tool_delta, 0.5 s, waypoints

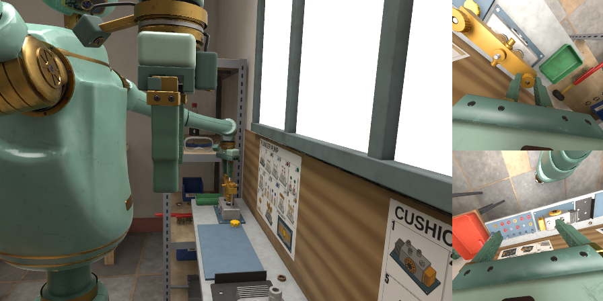R -56 65 309, 0 100 0, -10 0 99, 110. L 15 323 1327, 1 100 1, -64 0 77, 26. Base. Camera 480, 0 16 99, 100 -3 0

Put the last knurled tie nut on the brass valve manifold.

R499501500 L499498503499500618474 B500500500
